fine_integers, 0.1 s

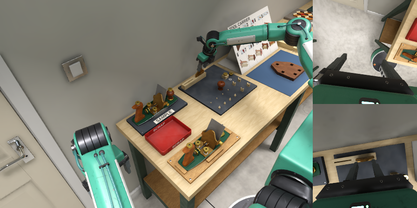R 759 -301 103, 29 -2 -96, -6 -100 0, 42. L 463 528 260, 0 0 -100, 0 -100 0, 110. Base. Camera 90 627 894, 56 -46 -69, -69 -72 -9
75861,-30051,10331,30979,-939,4644,4175,46332,52768,25977,31402,14,-34,11000,0,0,0

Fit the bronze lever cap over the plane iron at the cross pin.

76216,-30047,9181,30976,-925,4654,4176,46329,52741,25992,31412,13,-19,11000,-5,0,0
